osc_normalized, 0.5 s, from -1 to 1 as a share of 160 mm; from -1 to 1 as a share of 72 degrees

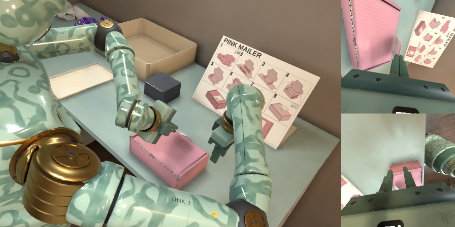R 511 -233 151, -2 12 -99, -99 -12 0, 28. L 459 -85 169, 76 9 -64, 64 7 77, 0. Base. Camera 9 -545 733, 54 57 -62, 78 -62 10

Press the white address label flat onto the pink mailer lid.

[0.000, 0.009, -0.002, 0.000, 0.000, 0.000, 0.49, -0.077, -0.005, -0.130, 0.000, 0.000, 0.000, 1.00, 0.000, 0.000, 0.000]
